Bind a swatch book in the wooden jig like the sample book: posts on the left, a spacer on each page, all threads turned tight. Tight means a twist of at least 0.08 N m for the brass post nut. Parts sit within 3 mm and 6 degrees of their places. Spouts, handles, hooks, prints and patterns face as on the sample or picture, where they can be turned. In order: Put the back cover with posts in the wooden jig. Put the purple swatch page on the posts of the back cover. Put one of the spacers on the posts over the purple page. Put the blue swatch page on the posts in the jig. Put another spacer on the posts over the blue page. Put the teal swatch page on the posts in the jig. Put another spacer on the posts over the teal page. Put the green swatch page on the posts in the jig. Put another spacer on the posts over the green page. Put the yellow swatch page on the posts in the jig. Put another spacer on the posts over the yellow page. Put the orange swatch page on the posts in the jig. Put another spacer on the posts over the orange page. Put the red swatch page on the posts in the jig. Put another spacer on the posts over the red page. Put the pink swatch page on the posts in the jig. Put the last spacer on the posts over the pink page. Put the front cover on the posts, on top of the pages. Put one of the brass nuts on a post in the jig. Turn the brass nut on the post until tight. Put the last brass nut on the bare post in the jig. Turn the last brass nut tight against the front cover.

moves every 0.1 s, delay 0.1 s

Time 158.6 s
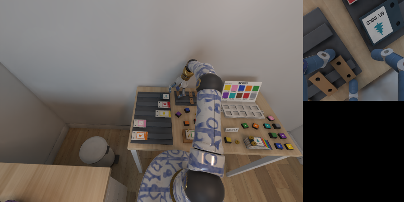C551 R547678418474596501456487589071t500457647i538521646m462522646e558587341

Rt500503499i498499500m502499500
R500500500t500505499i496498500m507496500
Rt500505500m505497500
Rt500504500i496498500m504498500
R500500500t500499500i496498500m499500500
Ri496498500m499500500
Rt500502500i499499500m502499500
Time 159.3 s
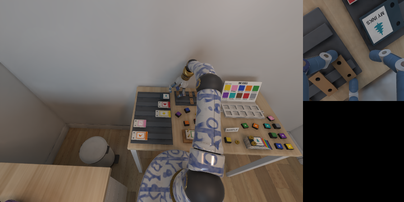C551 R547678418474596501456487589061t500460646i532519646m466520646e558587341

Rt500506499i496498499m507496499
hold
Rt500505499i496498499
Rm504495499
Rm504494499
hold
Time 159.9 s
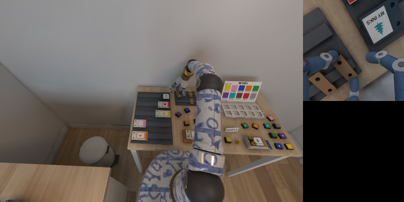C551 R547678418474596501456487589055t500462646i527516645m469520646e558587341

hold
R500502500
hold
R500502500499500500500
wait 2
Rm503493499
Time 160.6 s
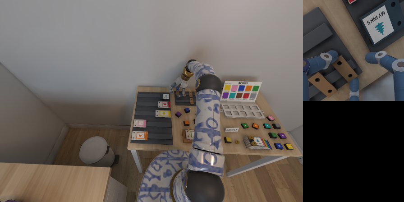C551 R547678418474597500456488589055t500462646i527516645m469520646e558588342

R500500500
R500494500
R500487499
R500480496
R500476491
R501478479500501500500
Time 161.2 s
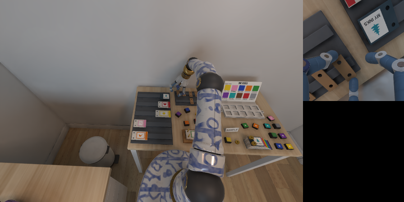C551 R547673417474597500456488589055t500462646i527516645m468519646e558584340

R502482466
R502486456
R502491451
R502493448499501500500
R502493447
